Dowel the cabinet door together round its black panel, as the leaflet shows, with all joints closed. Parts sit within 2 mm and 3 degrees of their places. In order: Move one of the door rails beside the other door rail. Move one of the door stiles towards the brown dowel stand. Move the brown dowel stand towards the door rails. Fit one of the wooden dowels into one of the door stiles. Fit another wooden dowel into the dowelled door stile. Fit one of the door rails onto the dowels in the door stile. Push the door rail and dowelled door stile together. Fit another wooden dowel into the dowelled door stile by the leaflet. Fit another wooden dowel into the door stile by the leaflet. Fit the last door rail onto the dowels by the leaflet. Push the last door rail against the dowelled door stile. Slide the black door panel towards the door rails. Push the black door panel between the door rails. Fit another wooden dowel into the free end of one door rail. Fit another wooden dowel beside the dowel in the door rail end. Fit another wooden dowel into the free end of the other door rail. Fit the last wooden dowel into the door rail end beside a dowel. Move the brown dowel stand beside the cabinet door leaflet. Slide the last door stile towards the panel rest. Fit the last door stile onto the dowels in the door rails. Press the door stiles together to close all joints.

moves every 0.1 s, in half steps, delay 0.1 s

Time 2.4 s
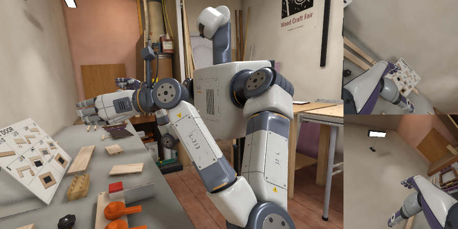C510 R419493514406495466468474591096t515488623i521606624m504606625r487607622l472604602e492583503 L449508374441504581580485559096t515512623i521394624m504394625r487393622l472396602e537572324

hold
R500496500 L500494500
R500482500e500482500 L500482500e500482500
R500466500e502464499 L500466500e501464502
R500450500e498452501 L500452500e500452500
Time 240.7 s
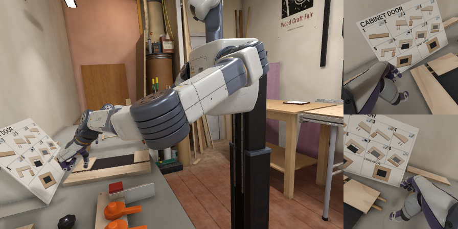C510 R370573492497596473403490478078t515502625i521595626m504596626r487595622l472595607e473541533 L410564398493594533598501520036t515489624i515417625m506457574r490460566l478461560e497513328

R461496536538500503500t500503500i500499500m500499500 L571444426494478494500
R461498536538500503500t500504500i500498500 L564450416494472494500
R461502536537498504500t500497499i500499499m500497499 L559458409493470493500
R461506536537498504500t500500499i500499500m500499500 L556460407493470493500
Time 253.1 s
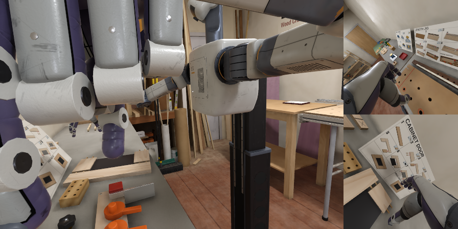C510 R395544454485594530411500455096t515491624i521603625m504603625r487604622l472601604e453519523 L488508271499599486502514599039t515491624i515416625m506457574r490460566l478461560e569488299

R487442595500488500500
R487442595500488500500
R487442595500488500500
R488444593500488500500
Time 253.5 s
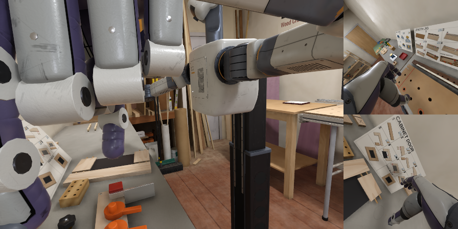C510 R392532474481594529415499447096t515491624i521603625m504603625r487604622l472601604e460512540 L488508271499599486502514599039t515491624i515416625m506457574r490460566l478461560e569488299

R489448587500488500500
R489454577499490498500
R492466556500492500500
R495478535500496500500
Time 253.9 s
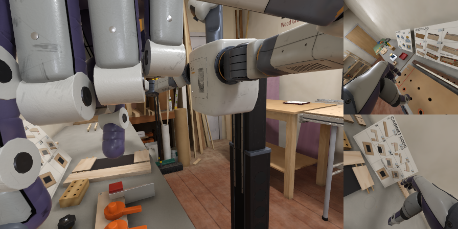C510 R391523487479594527419499441096t515491624i521603625m504603625r487604622l472601604e466506550 L488507272499599486502514599039t515491624i515416625m506457574r490460566l478461560e569488299

R497490517
hold
hold
hold
Lt503498501i500496500m500500501
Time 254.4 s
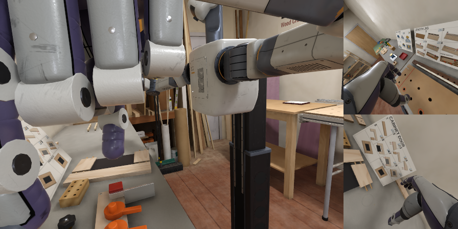C510 R390523489480594527419500441096t515491624i521603625m504603625r487604622l472601604e467505551 L488508271499599486502514599039t515491624i515416625m506457574r490460566l478461560e569488299

Lt523487501i503480497m499498517r500502506l501500501
Lt547463491i509458487m498473545r498491535l500499517
Lt549438472i515450475m498421544r493449554l491476542
Lt530437463i512463476m500395509r488398525l476434535
